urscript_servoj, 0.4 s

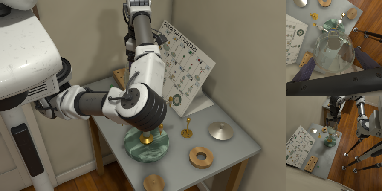R joints 73 111 -59 129 -54 99 117, 542 1 411, 0 0 -100, -80 -61 0, 101. Torso joints 674. Base. Camera 103 -743 1063, 38 63 -67, 85 -52 0
servoj([1.2724, 1.9407, -1.0300, 2.2499, -0.9404, 1.7200, 2.0488])
rq_move(22)
set_torso([0.674])
set_base([0.000, 0.000, 0.0000])

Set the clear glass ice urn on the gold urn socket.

servoj([1.2992, 1.9066, -1.0700, 2.2309, -0.9953, 1.7293, 1.9849])
rq_move(45)
